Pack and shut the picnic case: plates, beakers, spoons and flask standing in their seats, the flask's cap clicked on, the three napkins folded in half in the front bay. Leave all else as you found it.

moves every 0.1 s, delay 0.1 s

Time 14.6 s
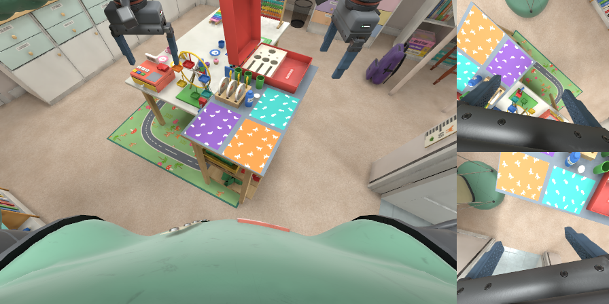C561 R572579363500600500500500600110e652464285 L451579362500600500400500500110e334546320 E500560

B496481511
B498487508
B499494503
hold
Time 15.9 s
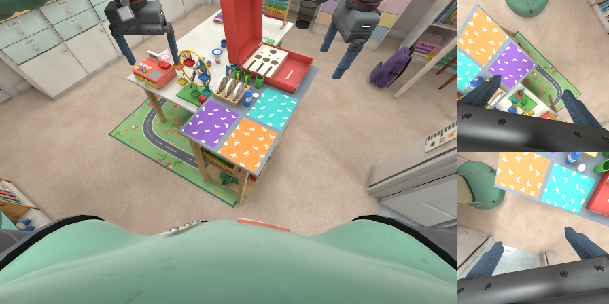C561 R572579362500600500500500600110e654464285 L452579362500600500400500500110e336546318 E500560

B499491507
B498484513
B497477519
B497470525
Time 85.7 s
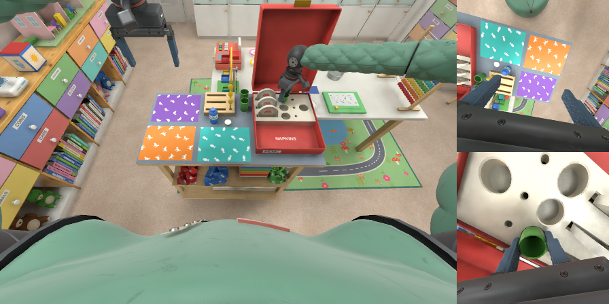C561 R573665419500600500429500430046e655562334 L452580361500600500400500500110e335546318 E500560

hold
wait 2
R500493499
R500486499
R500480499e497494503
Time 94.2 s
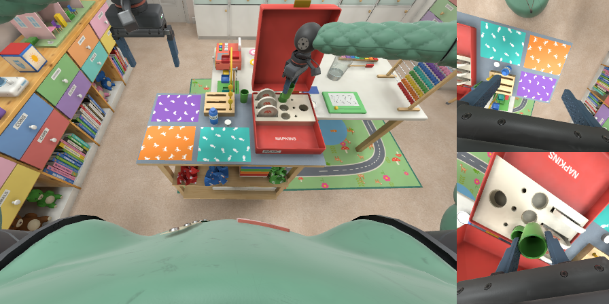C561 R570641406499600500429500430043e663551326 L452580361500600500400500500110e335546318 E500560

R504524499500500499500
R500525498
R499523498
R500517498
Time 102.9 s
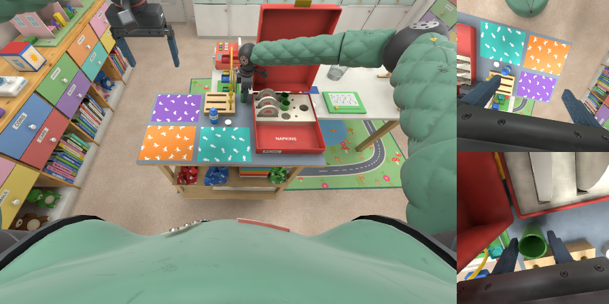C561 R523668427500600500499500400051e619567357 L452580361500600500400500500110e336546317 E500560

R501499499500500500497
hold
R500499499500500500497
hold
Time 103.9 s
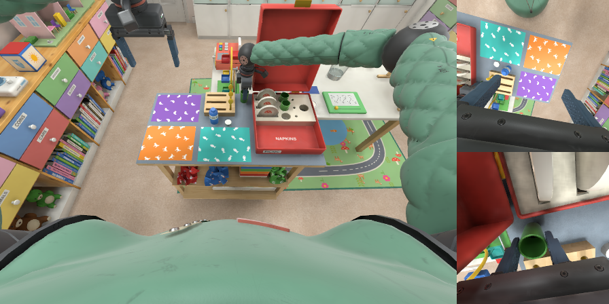C561 R523668427500600500499500400044e619567357 L452580361500600500400500500110e336546317 E500560

R501478497
R500474494500500501500e502490500
R500471487e503487500
R501468480
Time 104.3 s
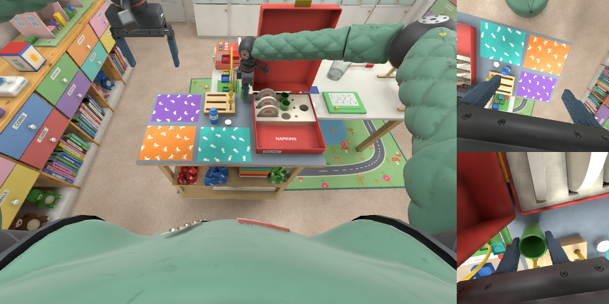C561 R523661426500600500499500400044e622563356 L452580361500600500400500500110e336546317 E500560

R501465474
R502465471
R506466471500501500500
R512472472500504500500e517486491
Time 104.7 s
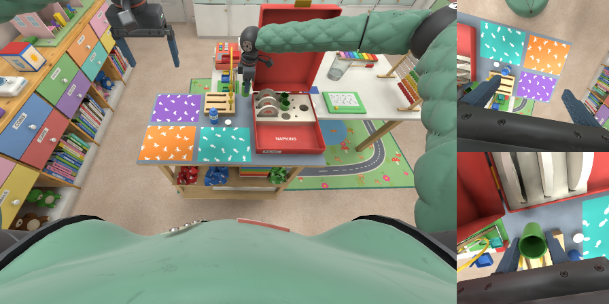C561 R524647416499600501499501400044e629555353 L452580361500600500400500500110e336546317 E500560

R521481477500509500500
R528491483499513500500
R534496486499516500500
R536499486499517500500
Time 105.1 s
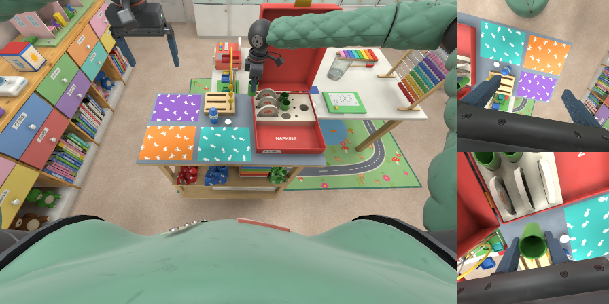C561 R531638407500600501488501401044e639550347 L452580361500600500400500500110e336546318 E500560

R536500486500516500500e524501482
R536499486500516500500e525500480
R536498486500516500500e525501479
R536500486499516500500e522503480
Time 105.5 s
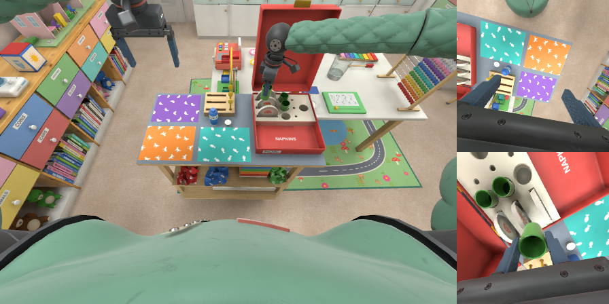C561 R546639401500600501464501407044e651550337 L452580361500600500400500500110e336547317 E500560

R535499487500516500500e522502479
R535499486500516500500e523503477
R534499487500515500500e521504478
R531501488500514500500e517504481
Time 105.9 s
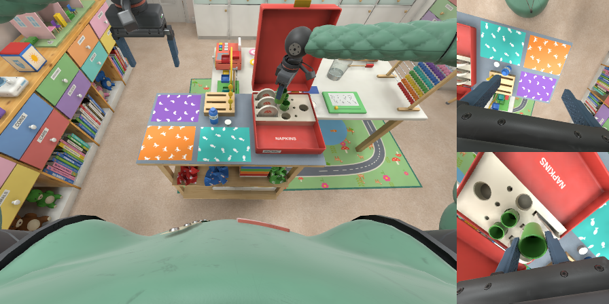C561 R561639396499600501443500418044e663550327 L452580361500600500400500500110e336546318 E500560

R524507490499511500500e512505487
R516514493499508500500e505508494
R508519497e498510502
R503524498e495512506
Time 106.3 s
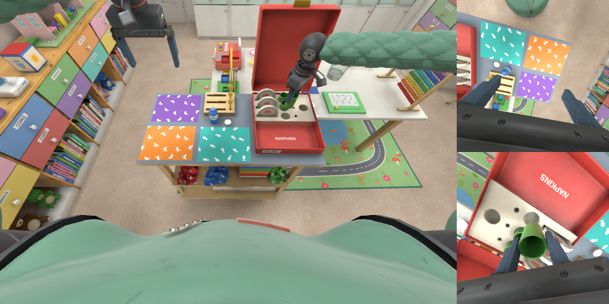C561 R571642392499600500430499429044e669551319 L452580361500600500400500500110e335547318 E500560

R500526499e494511508
R500525498
R500517499
R500511498
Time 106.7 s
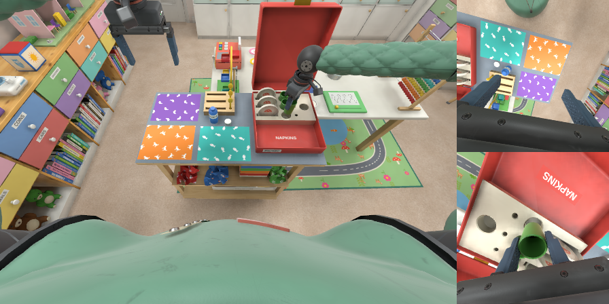C561 R573652392499600500429499429044e668554320 L452578361500600500400500500110e336546318 E500560

R499505499
R499501499
hold
hold
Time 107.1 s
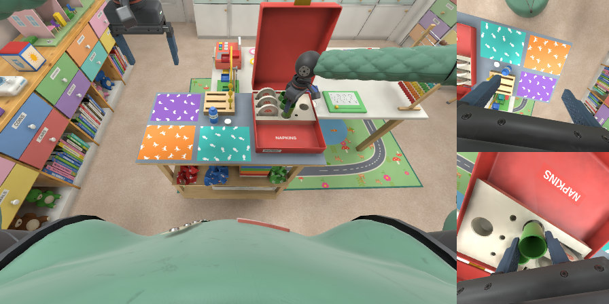C561 R572656392499600500429499429044e668556320 L452578361500600500400500500110e336546318 E500560

hold
hold
hold
R499498499
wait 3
R500502499501501499500
R500506500
R500509499
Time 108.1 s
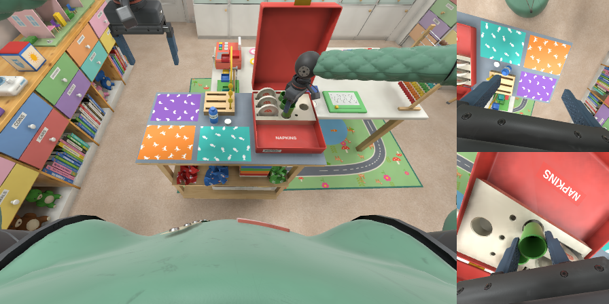C561 R572656392500600500429500430044e668556321 L452578361500600500400500500110e336546318 E500560

R500509499
R500510499
R500510499
R499508499
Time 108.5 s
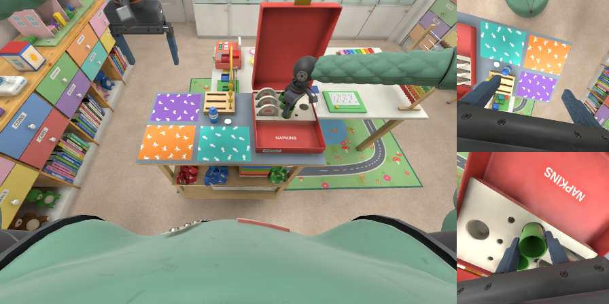C561 R572661392500600501429501430044e667558321 L452578361500600500400500500110e336546318 E500560

R499507499
hold
hold
hold
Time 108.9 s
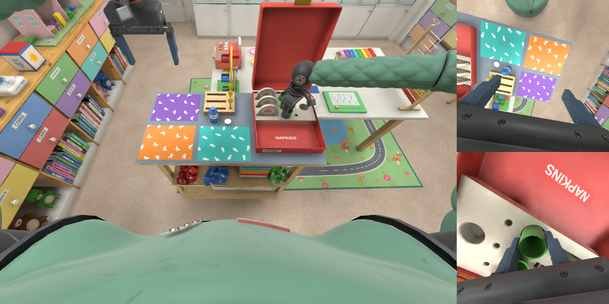C561 R572664392500600501429501430044e666560322 L452578361500600500400500500110e336546318 E500560

hold
R500499499500500500508
hold
hold
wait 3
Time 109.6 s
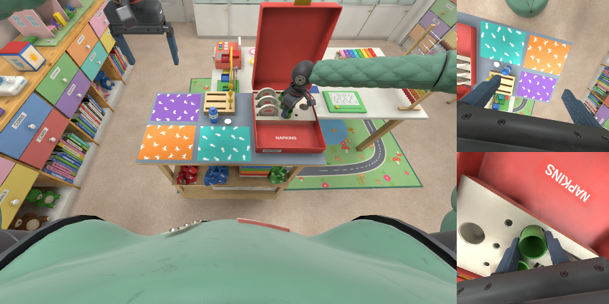C561 R572664392500600501429501430047e666560322 L452578361500600500400500500110e336546318 E500560

hold
hold
R500492499
R500485499
R500479499e498491503
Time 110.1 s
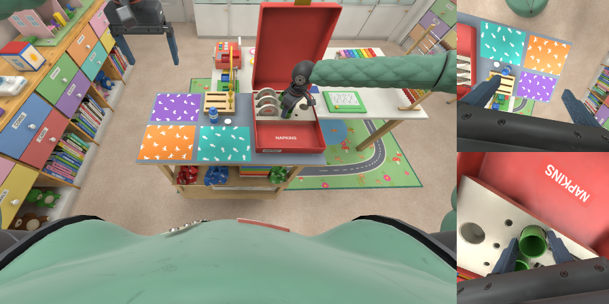C561 R572663392500600501429501430052e667560322 L452578361500600500400500500110e336546318 E500560

R500476499
R500472499
R498472499499500500500
R492471501499498500500
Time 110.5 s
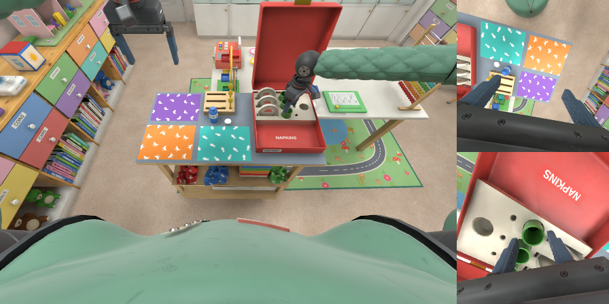C561 R572653392500600501429501430052e668555320 L452578361500600500400500500110e336546318 E500560

R485472502500495500497
R471481505500490500500e480493524
R458492507500486500500e470496534
R452498509500484500497
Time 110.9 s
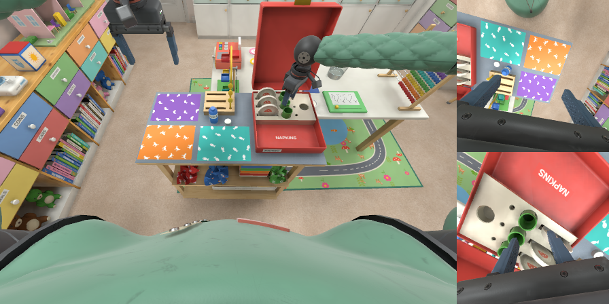C561 R566643393500600500434500425049e665551324 L452578361500600500400500500110e335546318 E500560

R451499508500484500500
R453498508500485500497
R453498508500484500500e460501534
R453497508501484500497
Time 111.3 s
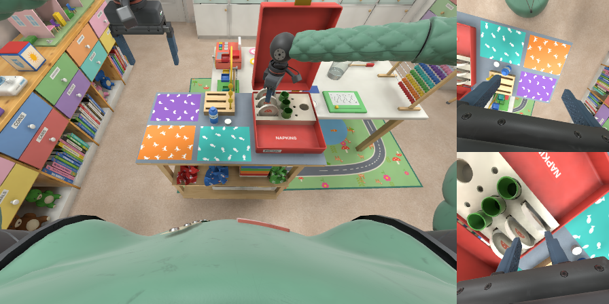C561 R546643397500600500453500412043e651552337 L452579361500600500400500500110e336546318 E500560

R454497508501485500500
R453499508500485500497
R454498509500485501500e458504526
R456498508500485501497e459503523
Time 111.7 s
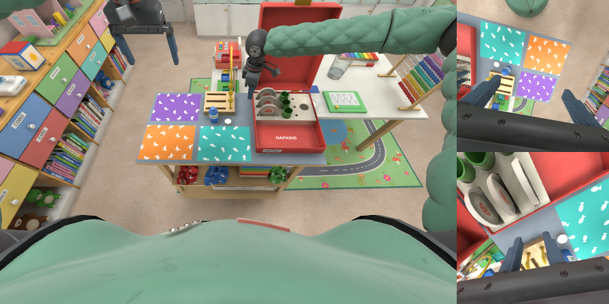C561 R525643401501600500475500403037e635552350 L452578361500600500400500500110e336546318 E500560

R459499507501485500500e459507521
R467505505501488500497e467510516
R480512503500493501500e475512511
R490514500500497501497
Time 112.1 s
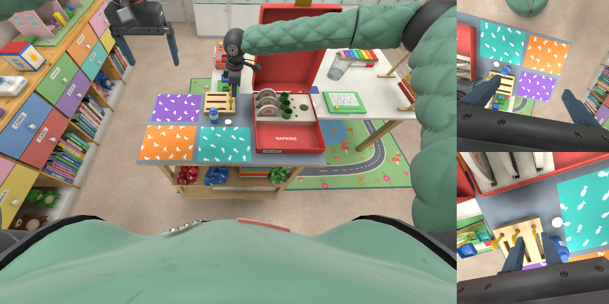C561 R508645404501600500496500400031e620553357 L452579361500600500400500500110e336546318 E500560

R498510500
R501506499
R501501499
hold
